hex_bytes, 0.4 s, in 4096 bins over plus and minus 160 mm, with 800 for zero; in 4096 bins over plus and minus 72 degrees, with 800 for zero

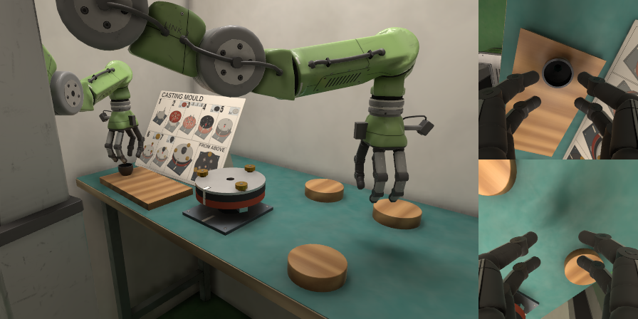R 267 265 629, 0 100 0, 3 0 -100, 49, tips 18 -33 147, 18 33 146, -18 33 147, -18 -32 147. L -371 320 1066, 1 100 0, 44 0 90, 46, tips 19 31 147, 18 -31 147, -18 -31 147, -18 30 146. Base. Camera 406, -1 30 95, 100 2 0

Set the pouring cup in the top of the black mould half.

7FD7FC7FE8008008009AF8008008008008008008008008008008008008857FB8948017FE7E0A29800800800800800800800800800800800800800800800
